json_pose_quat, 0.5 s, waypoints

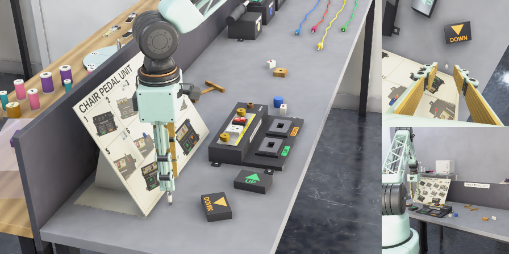R 798 559 82, -1 0 -100, -23 97 0, 48. Camera 274 1689 864, 33 -82 -47, -94 -35 -6
{"arm": {"position": [0.798, 0.559, 0.082], "rotation": [0.006, 0.116, -0.993, 0.000], "gripper": 0.048}}

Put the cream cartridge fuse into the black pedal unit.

{"arm": {"position": [0.798, 0.563, 0.078], "rotation": [-0.001, 0.130, -0.991, -0.001]}}
